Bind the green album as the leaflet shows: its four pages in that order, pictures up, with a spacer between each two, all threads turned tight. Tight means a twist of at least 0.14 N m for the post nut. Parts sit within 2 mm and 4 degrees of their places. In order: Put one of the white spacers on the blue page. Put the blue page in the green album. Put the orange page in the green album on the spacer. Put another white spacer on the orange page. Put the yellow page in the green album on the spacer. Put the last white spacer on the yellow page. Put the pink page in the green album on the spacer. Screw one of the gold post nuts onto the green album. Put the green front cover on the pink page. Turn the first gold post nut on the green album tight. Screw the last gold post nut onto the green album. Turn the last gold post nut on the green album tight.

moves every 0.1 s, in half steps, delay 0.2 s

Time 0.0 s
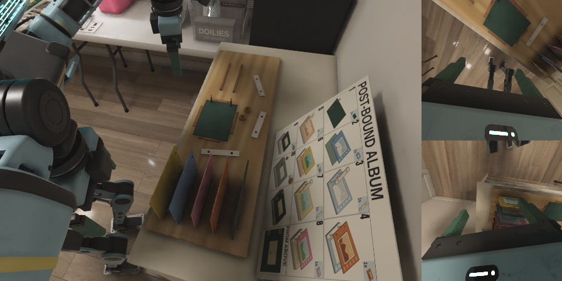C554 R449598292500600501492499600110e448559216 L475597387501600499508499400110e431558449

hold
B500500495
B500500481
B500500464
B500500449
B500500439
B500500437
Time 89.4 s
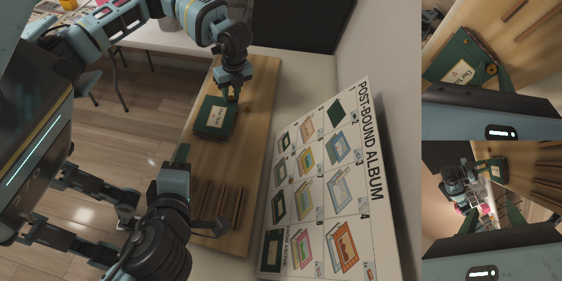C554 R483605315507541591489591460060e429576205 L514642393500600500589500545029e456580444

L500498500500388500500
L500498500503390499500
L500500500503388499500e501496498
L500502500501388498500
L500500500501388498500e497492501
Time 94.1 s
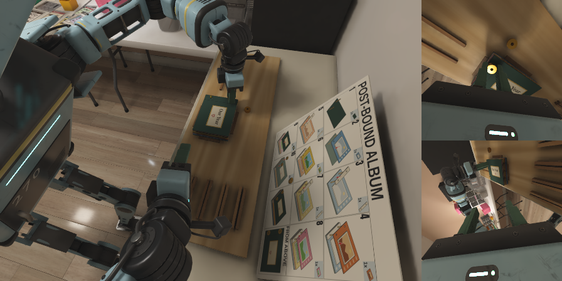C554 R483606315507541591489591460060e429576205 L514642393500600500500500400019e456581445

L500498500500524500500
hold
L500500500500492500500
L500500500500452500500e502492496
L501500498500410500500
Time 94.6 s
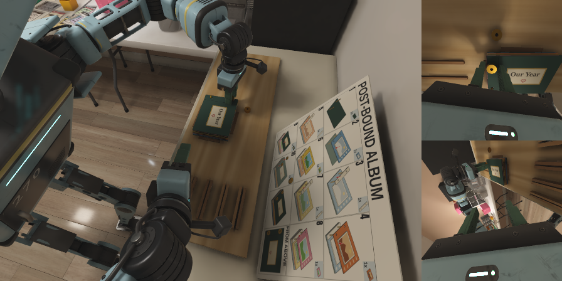C554 R483605315507541591489591460060e429576205 L513642393500600500451500413029e456582445

L501498498501392498500
L500500500501390498500
L499500502501388498500e501494498
L500500500500388500500
L501500498500388500500
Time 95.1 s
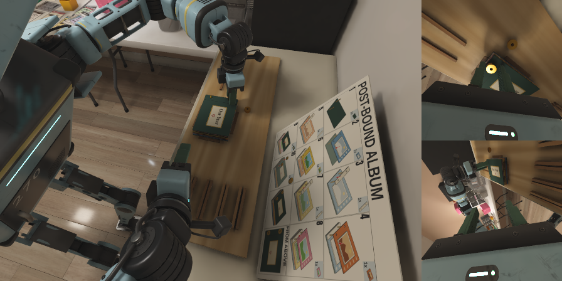C554 R483605315507541591489591460060e429576205 L514642393500600500525500403029e456582445

L500502500503386499500e501498498
L500500500503388499500
L500498500501388498500
L500500500501388498500e501494498
L500502500501388498500
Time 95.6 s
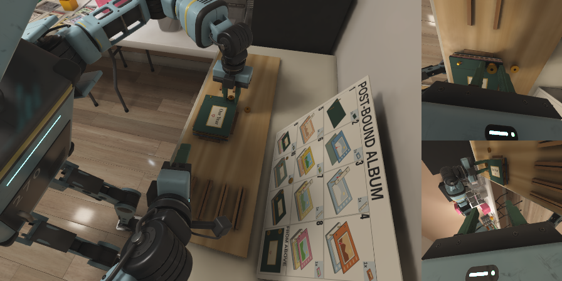C554 R483606315507541591489591460060e429576205 L514642393500600501596500473029e456581444

L500500500501388498500
L499500502500388500500e501496498
L500500500500388500500
L500498500501388498500
L500500500503388499500e501496498
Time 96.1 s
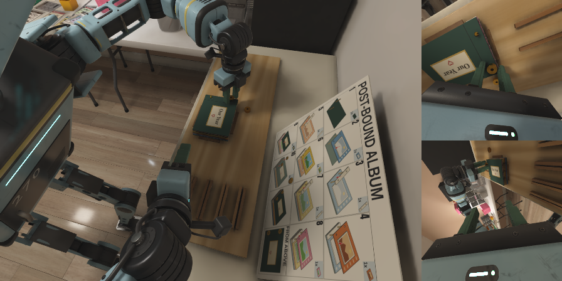C554 R483606315507541591489591460060e429576205 L514642393500600500571500570029e456580444

L500500500503388499500
L501500498501388498500
L500500500501388498500e497494501
L500500500500390500500
L500500500500388500500
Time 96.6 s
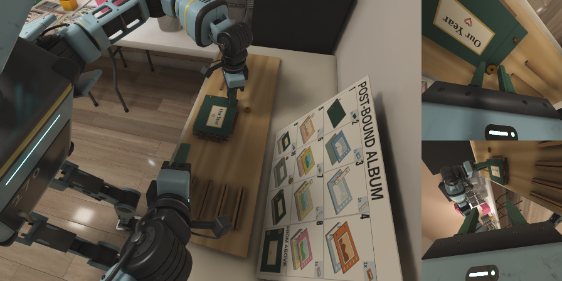C554 R483606315507540591489591460060e429576205 L514642393500600500475500597029e456579444

L500500500503386499500e501496498
L500500500503388499500
L500500500501390498500e502492496
L499500502500396500500
L500498500500434500500
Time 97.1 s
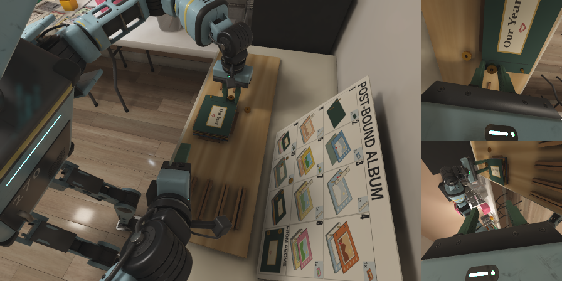C554 R483605315507541591489591460060e429576205 L514642393500600500404500527029e456578444

hold
hold
L500500500500500500471
hold
hold
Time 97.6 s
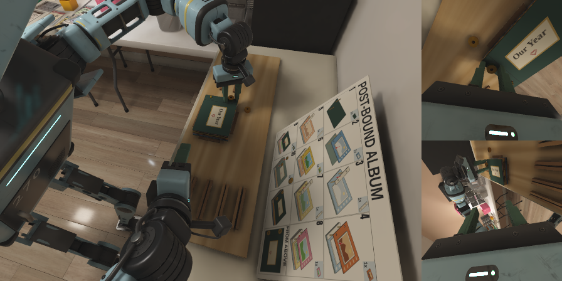C554 R483606315507541591489591460060e429576205 L514642393500600500403500477029e456577444

hold
hold
hold
L500502500500548500500
L500502500499594502500
L500502500499610502500e500500500
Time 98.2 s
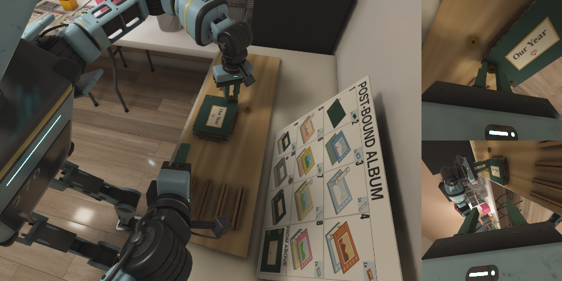C554 R483605315507541591489591460060e429576205 L514642393500600500402500481020e456577444

L500502500499612502500
L500502500499612502500
L500502500499612502500
L500502500499610502500e500500500
L500502500499612502500
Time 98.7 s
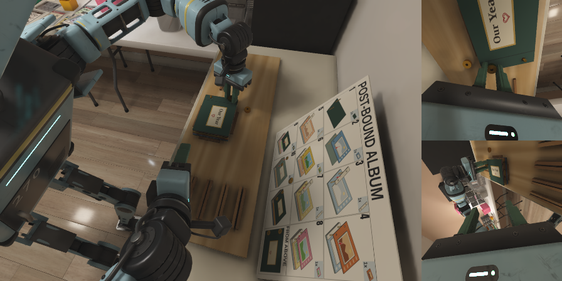C554 R483606315507541591489591460060e429576205 L514642393500600500433500574020e456578444

L500502500497612501500
L500502500497612501500e500500500
L500502500497612501500
L500502500499612502500
L500502500499612502500
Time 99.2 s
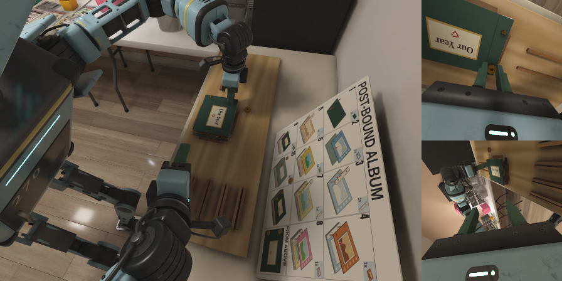C554 R483605315507541591489591460060e429576205 L514642393500600500531500595020e456579444

L501502498497612501500
L501502498497612501500e500502500
L500502500499612502500
L500502500499614502500
L500502500499612502500e500500500
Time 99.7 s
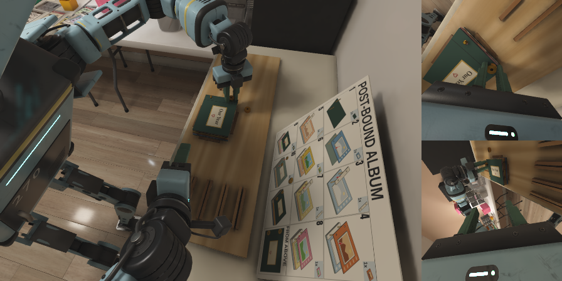C554 R483606315507541591489591460060e429576205 L514642393500600500598500521020e456580444

L500502500499612502500
L498502499499612502500
L498502499499612502500
L500502500499614502500e501498498
L500502500501612503500
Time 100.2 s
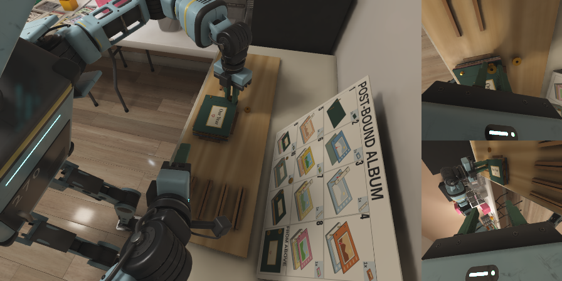C554 R483606315507541591489591460060e429576205 L514642393501600500567500426020e456581445

L500502500501610503500
L500502500499612502500
L500502500499606502510e500502500
L500500500499566502500
L500498500500524500500
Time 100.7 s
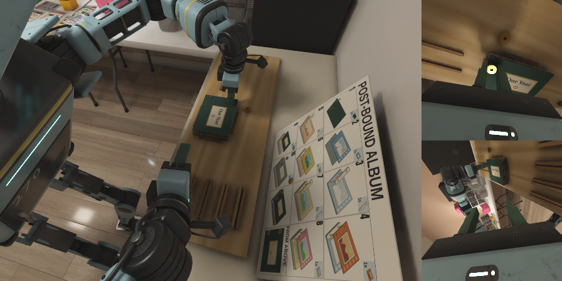C554 R483605315507541591489591460060e429576205 L514642393500600500470500405020e456582445

hold
L500498500500492500500
L500500500500454500500
L500500500501412498500e501496498
L500500500501390498500
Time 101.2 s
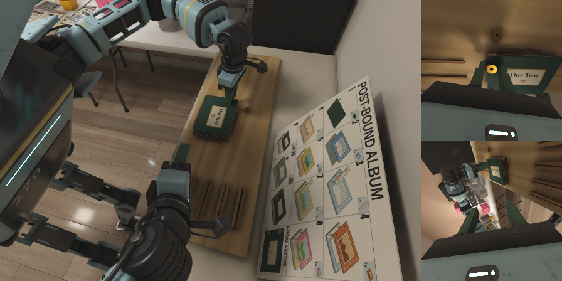C554 R483605315507541591489591460060e429576205 L514642393500600500457500410030e456582444

L500500500501388498500
L500500500500390500500e501496498
L500500500500386500500
L500500500501386498500
L500500500501390498500e501494498
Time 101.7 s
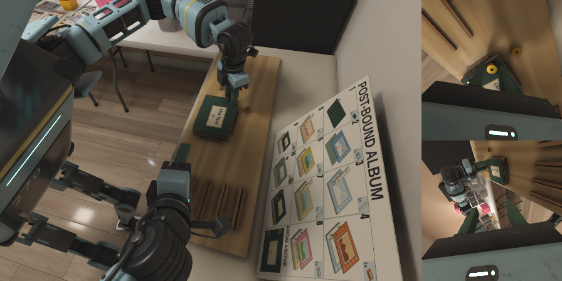C554 R483606315507541591489591460060e429576205 L514642393500600500554500416030e456581444

L500500500501390498500
L500500500501388498500
L500502500502388501500
L500500500500388500500e502492496
L500500500501388498500
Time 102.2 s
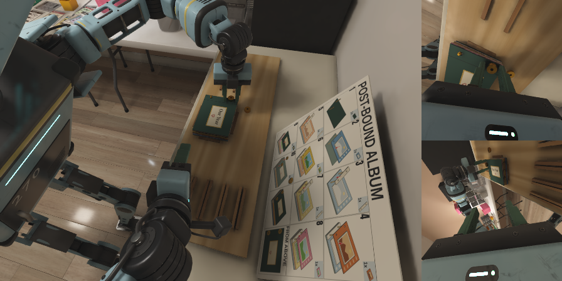C554 R483606315507540591489591460060e429576205 L513642393500600500600500504030e456581444

L500498500501388498500
L500500500501388498500
L500500500500388500500e501496498
L500500500500390500500
L500500500503388499500
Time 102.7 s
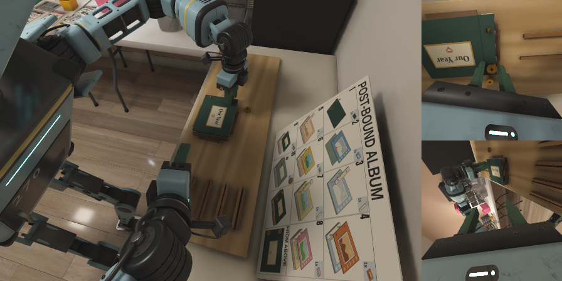C554 R483605315507541591489591460060e429576205 L514642393500600500546500589030e456580444

L500500500503388499500e501496498
L500500500501388498500
L500500500501388498500e497492501
L500500500500388500500
L501498498500388500500
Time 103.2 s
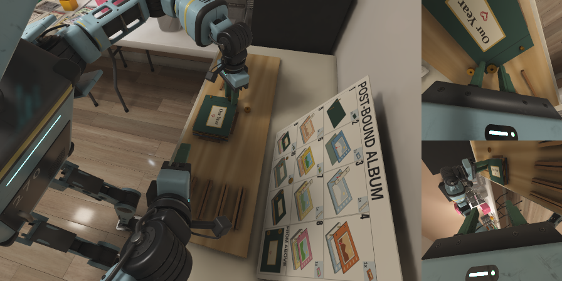C554 R483605315507541591489591460060e429576205 L514642393500600500446500584030e456579444

L500502500502388501500e501496498
L499500502503388499500
L500500500503396499500
L500500500500434500500
hold
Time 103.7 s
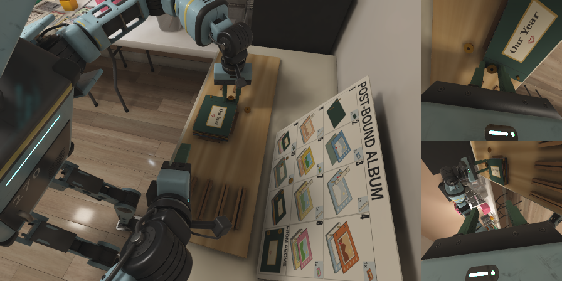C554 R483606315507540591489591460060e429576205 L514642393500600500400500496030e456578444

hold
L500500500500500500471
hold
hold
hold
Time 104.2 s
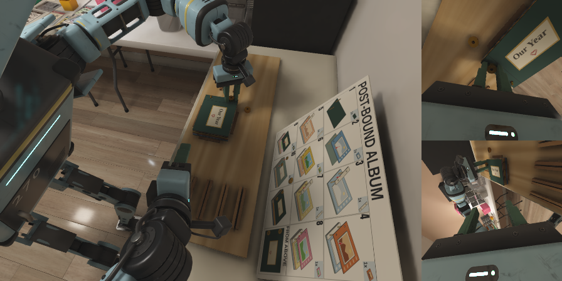C554 R483606315507541591489591460060e429576205 L514642393500600500403500477021e456578444

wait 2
L500500500500544500500e501496498
L500500500500586500500
L500500500499602502500
L500500500499602502500e500500500
L500500500497604501500
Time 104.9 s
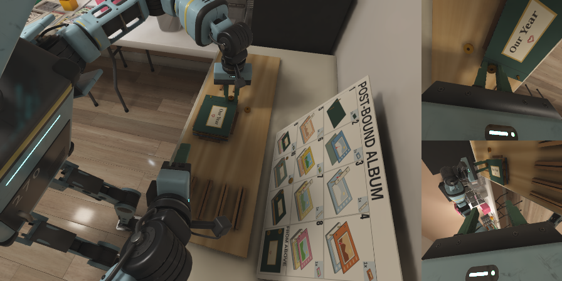C554 R483606315507541591489591460060e429576205 L514642393500600500401500517020e456578444

L500502500499602502500
L499500502499602502500
L500500500499602502500e500502500
L500502500499604502500
L500502500499604502500
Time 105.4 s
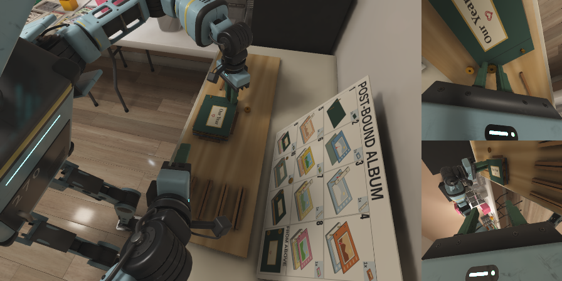C554 R483606315507541591489591460060e429576205 L514642393500600500458500591020e456579444

L500502500497602501500e500500500
L500502500497602501500
L500502500499604502500
L500502500499604502500
L500502500497604501500e500500500
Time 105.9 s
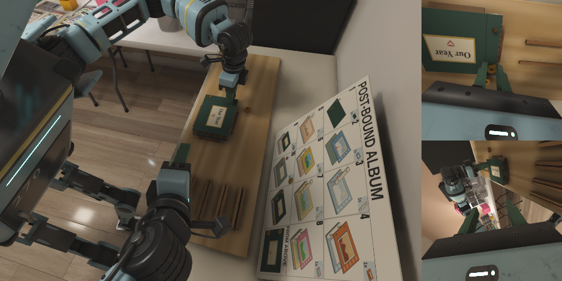C554 R483605315507541591489591460060e429576205 L514642393500600500550500587020e456579444

L500502500497602501500
L500502500499602502500
L498502499499598502500
L498502499499580502500
L498500499499556502500e501496498
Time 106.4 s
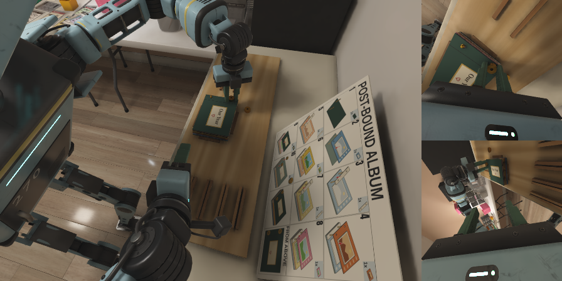C554 R483606315507541591489591460060e429576205 L514642393500600501600500509020e456580444

L500500500499546502500
L500500500499544502500
L500500500499544502500
L500500500499544502500
L500500500499544502500
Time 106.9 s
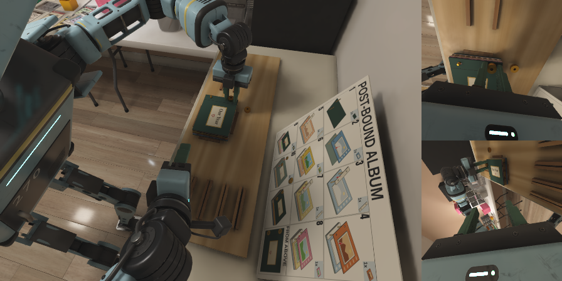C554 R483606315507541591489591460060e429576205 L514642393500600500591500458020e456581445

L500500500499544502500
L500500500502544501500
L500500500502544501500e501496498
L498500499499544502500
L498500499499544502500
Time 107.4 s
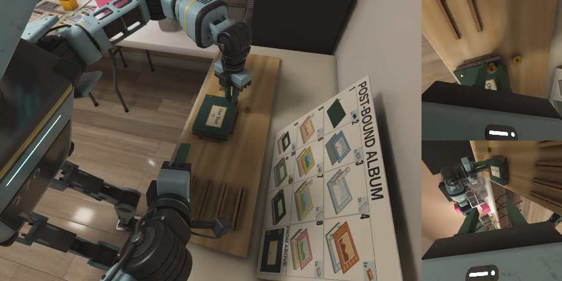C554 R483606315507541591489591460060e429576205 L514642393500600500567500425020e456582445

L500500500500534500500
L500500500500520500500
L500500500500514500500
L500500500500514500500
L500500500500516500500
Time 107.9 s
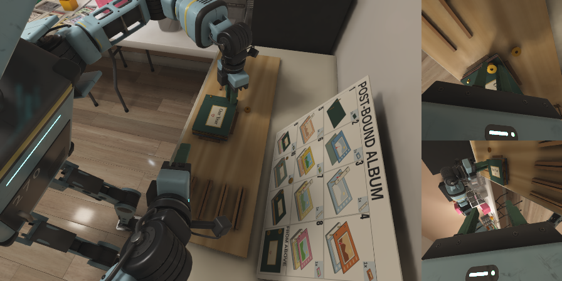C554 R483606315507541591489591460060e429576205 L514642393500600500542500409020e456582445

L500500500500518500500
L500500500500526500500
L500500500500536500500e501496498
L500500500500544500500
L500500500499544502500
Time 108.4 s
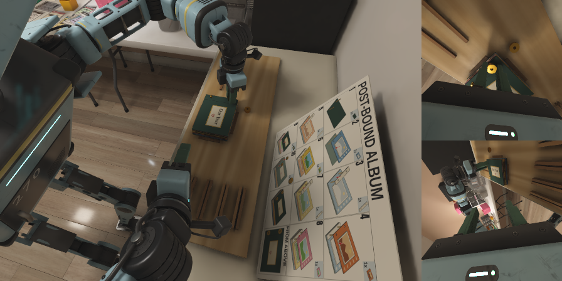C554 R483606315507541591489591460060e429576205 L514642393500600500523500403019e456582445

L500500500501534503500
L500500500502522501500
L500500500500496500500
hold
hold
